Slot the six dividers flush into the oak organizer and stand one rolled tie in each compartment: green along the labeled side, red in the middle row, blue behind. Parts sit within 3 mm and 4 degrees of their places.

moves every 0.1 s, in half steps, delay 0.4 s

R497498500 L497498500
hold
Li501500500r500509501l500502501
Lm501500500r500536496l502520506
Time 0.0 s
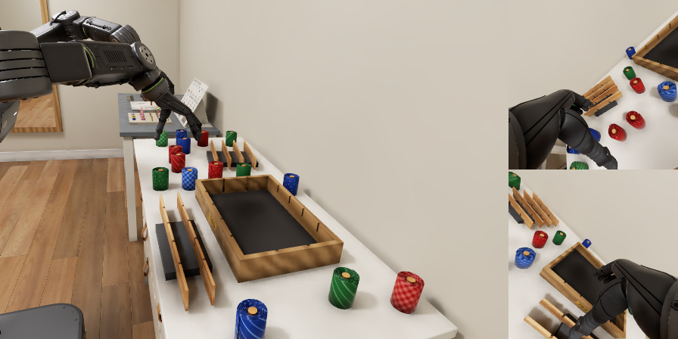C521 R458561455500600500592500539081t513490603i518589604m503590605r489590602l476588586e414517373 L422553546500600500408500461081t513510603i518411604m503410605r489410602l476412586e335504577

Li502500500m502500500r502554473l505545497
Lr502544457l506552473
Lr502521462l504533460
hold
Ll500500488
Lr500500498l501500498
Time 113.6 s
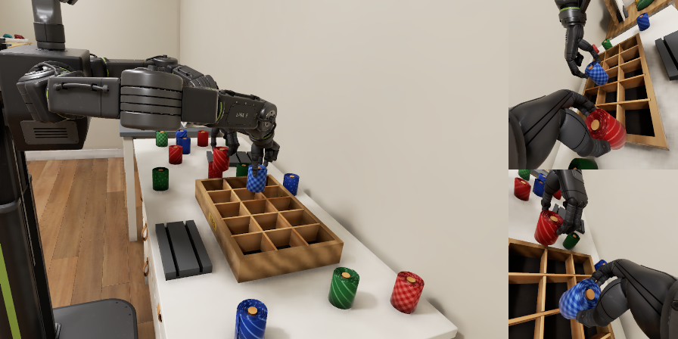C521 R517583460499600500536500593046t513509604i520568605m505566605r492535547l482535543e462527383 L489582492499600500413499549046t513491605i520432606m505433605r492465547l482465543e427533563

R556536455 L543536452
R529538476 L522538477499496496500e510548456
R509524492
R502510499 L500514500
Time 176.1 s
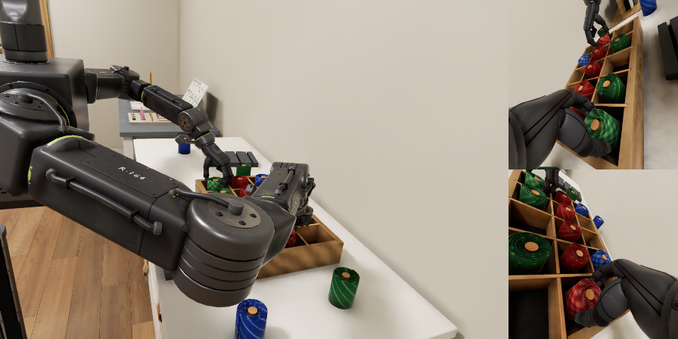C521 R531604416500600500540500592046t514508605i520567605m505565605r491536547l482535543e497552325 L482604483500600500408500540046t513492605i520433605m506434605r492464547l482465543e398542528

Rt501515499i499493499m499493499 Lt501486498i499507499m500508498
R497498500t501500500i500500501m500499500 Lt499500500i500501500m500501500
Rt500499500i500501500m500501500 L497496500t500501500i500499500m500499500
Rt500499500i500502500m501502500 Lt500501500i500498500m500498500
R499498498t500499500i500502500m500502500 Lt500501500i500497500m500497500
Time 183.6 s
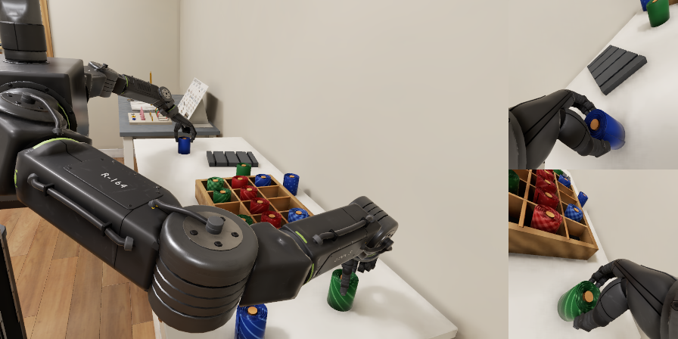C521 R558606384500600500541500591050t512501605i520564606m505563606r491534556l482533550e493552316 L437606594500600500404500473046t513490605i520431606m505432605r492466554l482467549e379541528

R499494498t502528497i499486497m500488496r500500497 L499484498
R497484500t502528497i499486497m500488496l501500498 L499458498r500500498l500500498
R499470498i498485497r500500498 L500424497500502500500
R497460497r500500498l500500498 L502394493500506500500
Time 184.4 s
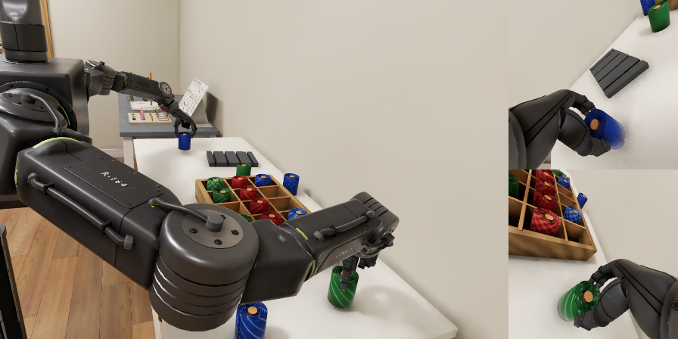C521 R558604384500600500541500591045t513503605i520562605m505560605r492534552l483533547e493552316 L437600594500600500404500473046t513490605i520431605m504432605r492467549l482467545e378540528

R487430506e499470493 L586478384500520500500m501515497r500499499l500499499
R475436510r500501498l500501499e497472490 L589492378500520500500
R461446519e494478487 L592496376499520498500
R449460523e494482487 L592498376499520498500
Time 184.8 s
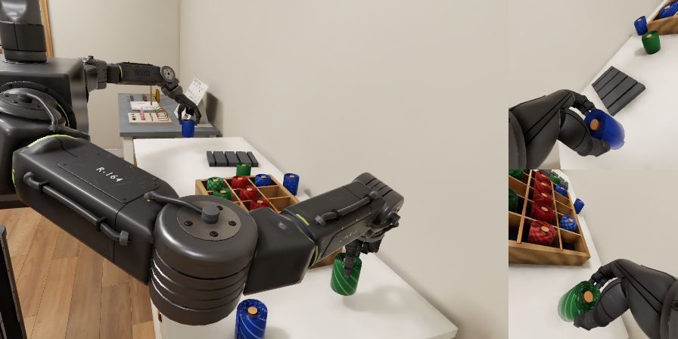C521 R558593384500600500541500591045t513503605i520562605m504560605r492533550l482534544e493548315 L445584583500600500402500482046t513490605i520431605m504432605r492466548l482466544e372536527

R442474527 L592498376499520498500
R436484532 L592498376499520498500
R433494531 L591498374497520500500
R433498531 L590498376497520500500
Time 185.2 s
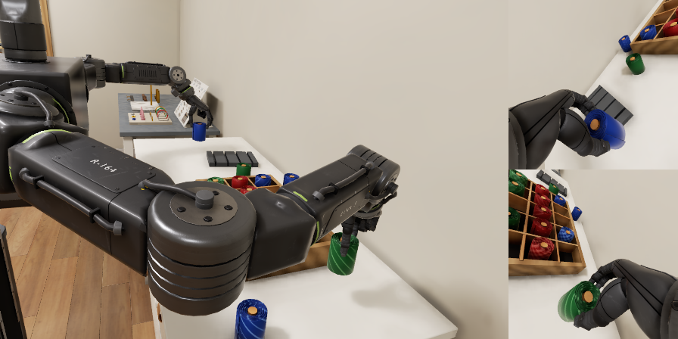C521 R553584387500600500541500591045t513503605i520562605m504560605r492534548l482534543e492543313 L460583565500600501400500492046t513490605i521431605m506432606r492465547l482465543e373536527

R433498531e498500494 L591498377499520498500e570492507
R433498531501498502500t501528497m500489497r500501499l500501499e499500498 L589498378500520500500
R433498531e499500498 L589498378500520500500
R431498533e500498500 L589498378500520500500
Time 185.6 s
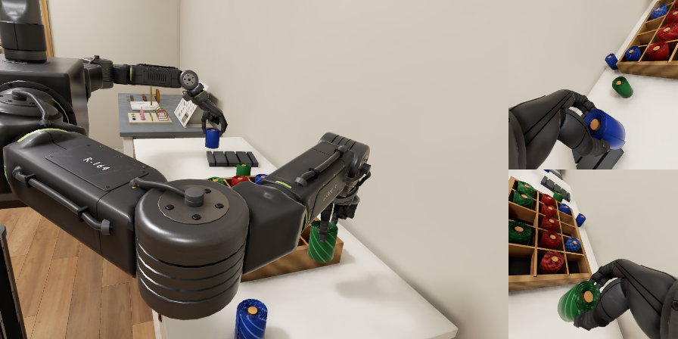C521 R542583392500600500541500591045t513503605i520562605m504560605r492534548l482534543e491542310 L475583545500600500400500503046t513490605i521431605m506432606r492465547l482465543e381536528

R431500533 L589498378499518498500t503472494i498515498m499515496r499499500
R432498534 L589498378499518498500
R432498534 L589498378499520498500
R434500533 L591498377499520498500
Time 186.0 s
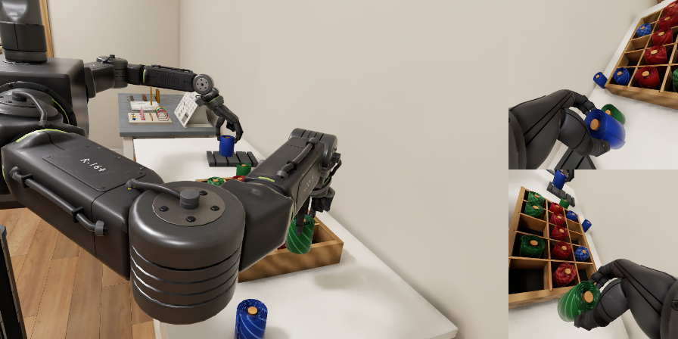C521 R532583398500600500540500591045t512503605i520562606m504560605r492535547l482535543e490542309 L490583526499600500401499514046t513490605i521431605m506432606r492465547l482465543e393534528

R436504532 L591498377502520499500
R440508528 L589496378502520499500
R449514523 L586500381500518497500e613500449
R463522517 L584506385499518498500e608504443
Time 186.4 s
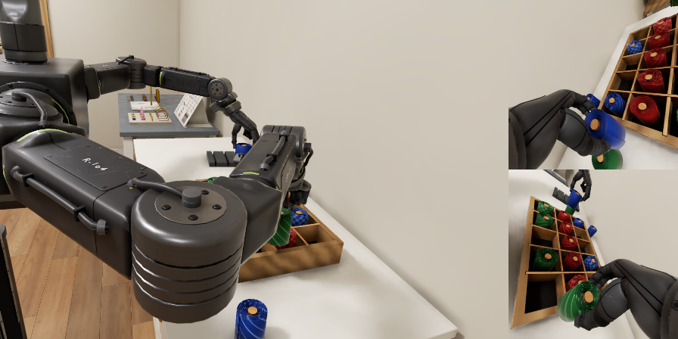C521 R523583403500600500540500591045t512503605i520562606m504560605r492535547l482535543e490542310 L503583509499600500403499523046t513490605i520431605m505432605r491464547l481465543e405533527

R475526510 L570520405499516498500e592508446
R485528504 L548536432
R491522502 L525540464500506497500
R496512501
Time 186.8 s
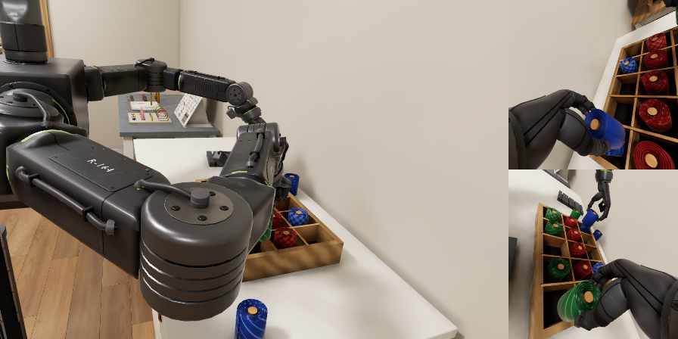C521 R514584407500600500540500592045t512503605i520562606m504560605r492535547l482535543e491543311 L518583490499600500406499534046t514490605i520431605m505432605r491464547l481465543e423533521

L500512497
hold
R497500500
Lt501472494
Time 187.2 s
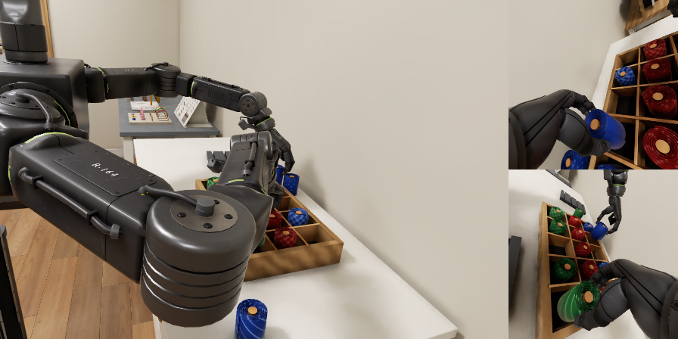C521 R512589408500600500540500592045t512503605i520562606m504560605r492535547l482535543e491545312 L526588479499600500408500540046t514490605i520431605m505432605r491464547l481465543e435535514

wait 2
L496498501
R497498503
L497498503
hold
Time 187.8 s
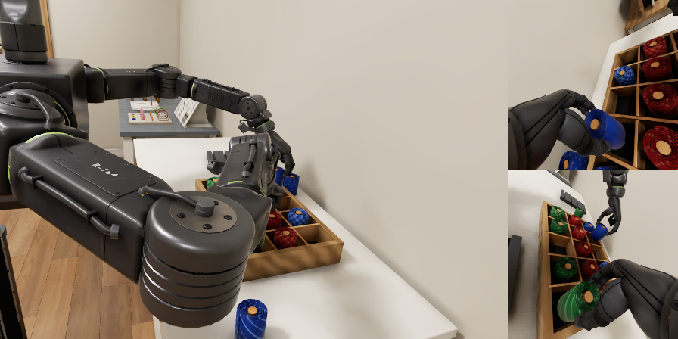C521 R511589408500600500540500592045t512503605i520562606m504560605r492535547l482535543e491546312 L527589479500600500408500540046t513490605i520431605m505432605r491464547l481465543e435536514

hold
L497498500
hold
R498502501 L496502498
R502518506 L497518497
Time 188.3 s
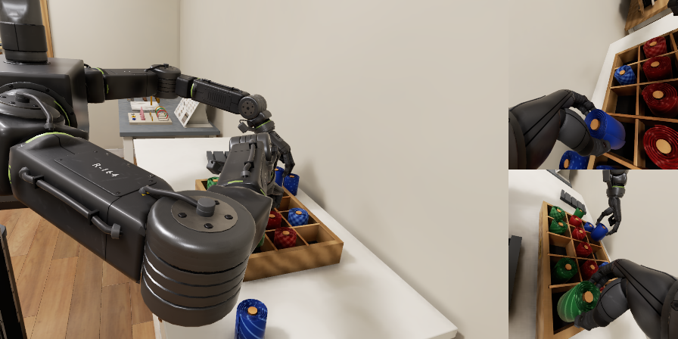C521 R511589408500600500540500592045t512503605i520562606m504560605r492535547l482535543e492546312 L527589480500600500408500540046t513490605i520431605m505432605r491464547l481465543e435536514

R508536509 L497536497
R508552509 L499552498
R504558505 L499558498t500472494i498515498m501514496
R498556501 L497554500
R497546500e501514507 L496546498
R497534500 L497534500
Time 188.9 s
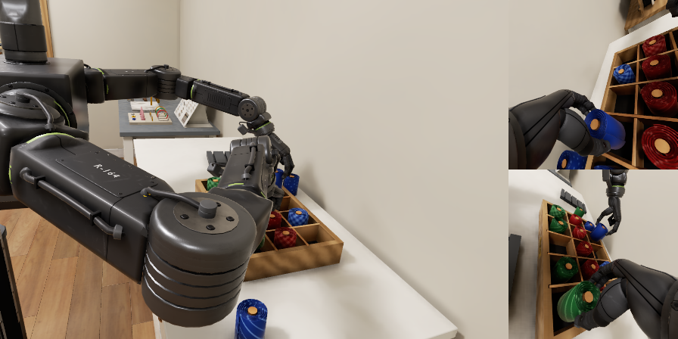C521 R512592409500600500540500592045t512503605i520562606m504560605r492535547l482535543e492547313 L526592479500600500408500540046t513490605i520431605m505432605r491464547l481465543e435537514

R497524500 L497524500
hold
hold
hold
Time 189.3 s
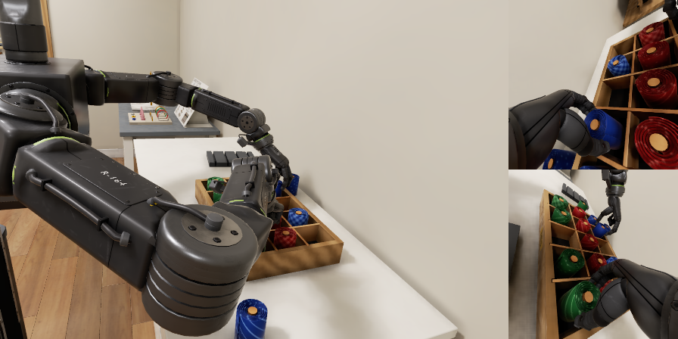C521 R513601410500600500540500592045t512503605i520562606m504560605r492535547l482535543e492551314 L526601479500600500408500540046t512490605i520431605m506432605r491464547l481465543e436542513

Lt503472494
hold
hold
Rt501514500i499492499m500494499 Lt501485498i499507499m500508498
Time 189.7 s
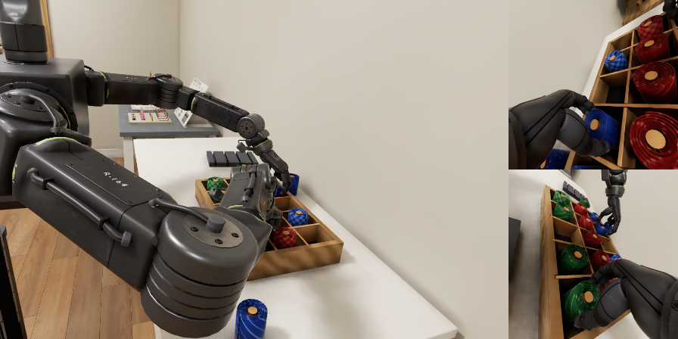C521 R513604410500600500540500592045t512503605i520562606m504560605r492535547l482535543e492551315 L526604479500600500408500540046t512490605i520431605m506432605r491464547l481465543e436543513

R497498500t500501500i500499500m500499500 Lt499500500i500501500m500500501
Rt500499500i500501500m500501500 L499496498t499501500i500499500m500499500
Rt500499500i500502500m500501500 Lt500501500i500498500m500498500
Rt500499500m500502499 Lt500501500i500498500m500498500
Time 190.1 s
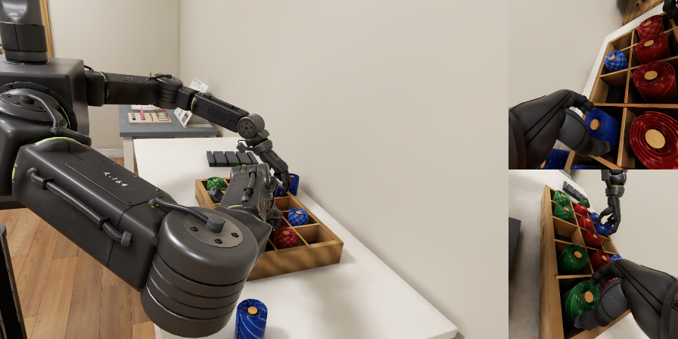C521 R513604410500600500540500592045t512503605i520562606m504560605r492535547l482535543e492551315 L526604480500600500408500540046t513491605i520431605m506432605r491464547l481465543e436543513

Rt500498501i500503500m500503500 L497498500t500502500i500497500m500497500
Rt501491500i500512500m500513500r500499503l500499503 Lt500508500i500492500m500492500r500502502l501502502
Rt501493499i500514499m500516500 Lm500492500r501503503l500501502
Rt501497500r500499506l501498505 Lm499494500r500501505l500502505
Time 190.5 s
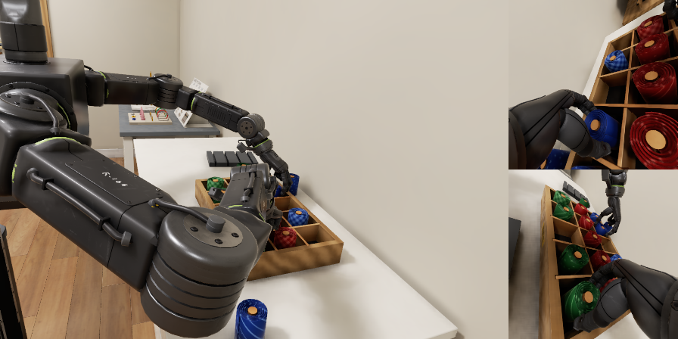C521 R513604410500600500540500592050t512501605i520564606m504562605r492535547l482535543e492551315 L527604479500600500408500540051t512493605i520429605m506430606r491464547l481465543e436543512

R500494500t500498500i500508500m501514500l500499502 L497494500t501503500i500497500m499496500r500500503l500500503
R500478500i500505500m501514500l501498503 L499474498t501504500i500496500m499495500r500500502
R500454500t500499500r500500502 L500452503500498500500r500500502l501500501
R498424494500504500500t500502500m500501500r500500502l501499502 L504434512500484500500l500500501e500460503
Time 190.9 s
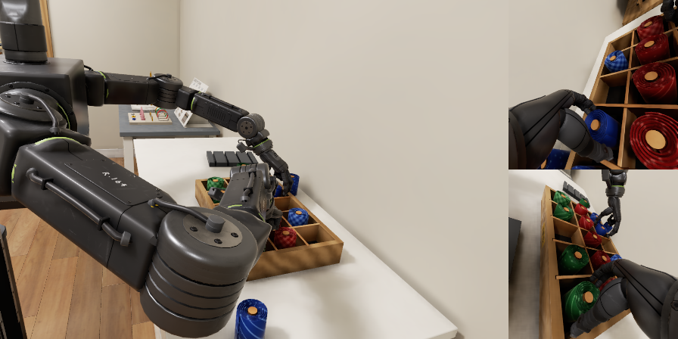C521 R512603410500600500540500592068t512493604i520576605m505571605r492534550l481534545e492551314 L526604479500600500408500540065t512500605i520422606m506422606r492466549l482466545e436543513

R499406486499508498500t500504500m500497500l500500501 L512430524500470500500r500500502l500500501
R500402462500512500500 L520442540500460500500r500500502l500500501
R504412435500514500500l500501501 L529460554500456500500l500500501
R507432407500514500500 L535478565500454500500
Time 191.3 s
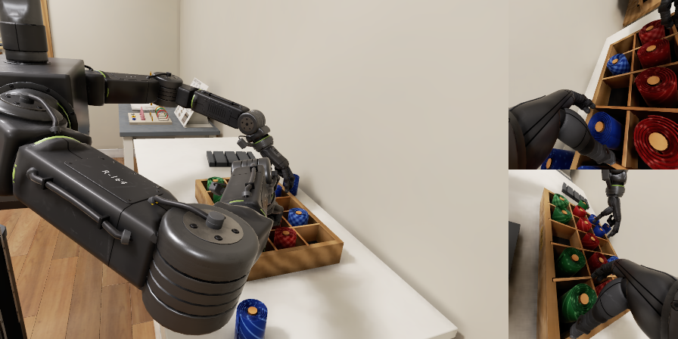C521 R513598410500600500541500591079t512492604i520582605m506586605r492534554l482532549e492549314 L527598480500600500407500538074t513504605i520418605m505417606r492466553l482467548e436541513

R507452388500516500500 L538488569500452500500r500500501
R510464379498516501500 L539494574502452499500l501500501
R509470374498516501500t500499500 L539496574502452499500
R509472374498516501500 L538500575502452499500
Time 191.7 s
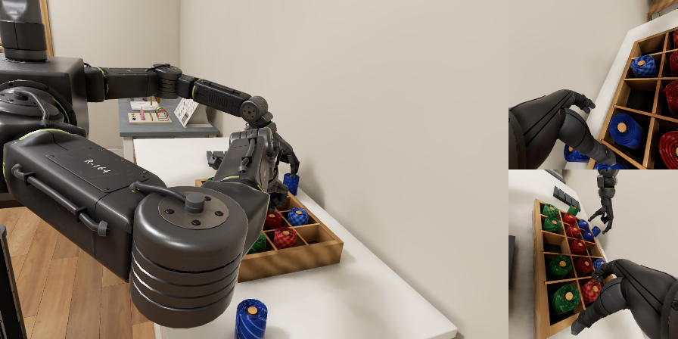C521 R513585403500600501546500589073t512497605i520582605m506583605r492534555l482533550e490544310 L530591486500600500402500519074t513504605i520418605m505417606r492466555l482467549e436536513

R509474374500516500500 L538506575502452499500l500501500
R508474377500516500500 L536518569502452499500
R509476382498514501500 L531532560502454499500
R508478396498512501500 L521548542502460499500
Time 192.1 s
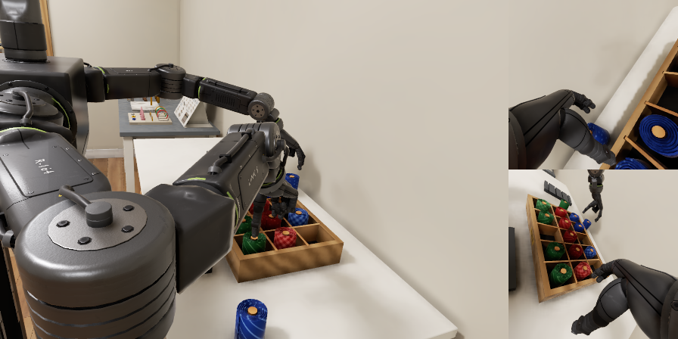C521 R515578382500600500555500584074t512496604i520582605m506583605r492534555l482533550e475538293 L538590499500600499401500489074t513504605i520418605m505417606r492466556l482467550e441535509

R506480415 L510552525502468499500
R503486446 L503540510
R499492473 L498524504e511508488
R498496491499502498500
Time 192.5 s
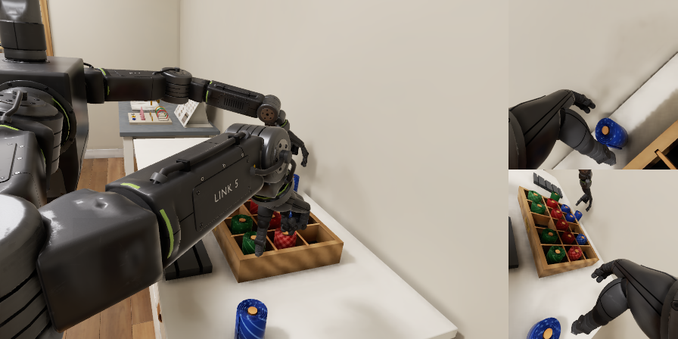C521 R517575365500600501561500579074t512496605i520582605m506583605r492534555l482533550e463536285 L543593509500600499406499467074t513504605i520418605m505417606r492466556l482468550e445537505

hold
hold
hold
L497502500t500501500
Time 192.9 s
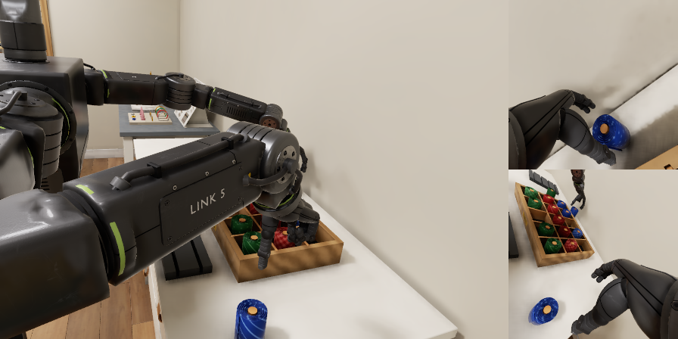C521 R518573356500600500563500578074t512496605i520582605m506583605r492534555l482533550e455534282 L544599511500600499410500457074t513504605i520418605m505417606r492466556l482468550e448541502

L497520500t500496500i500504500m500504500
L497538500
L496540501i500504500m500504500
L496532501t500498500i500504500m500504500
Lt500497500i500503500
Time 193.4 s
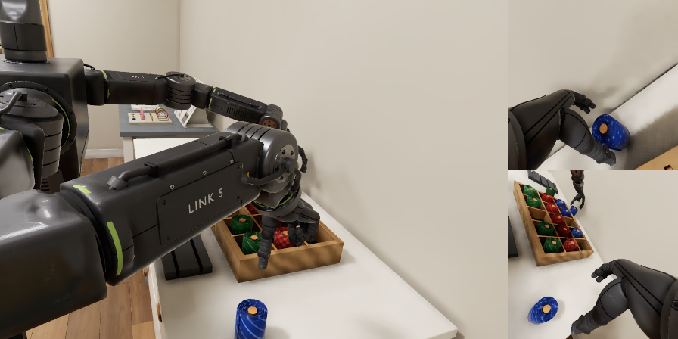C521 R518573356500600500563500578074t512496605i520582605m506583605r492534555l482533550e455534281 L544600511500600500410500457075t513505605i520418605m505417606r492466556l482468550e448540501

Lt499500500i500499500m500500499
Lt500493500i500503500m500503499r500500499
Lt500500499i500501500m500501500r500500499
Lt500497500m500503500
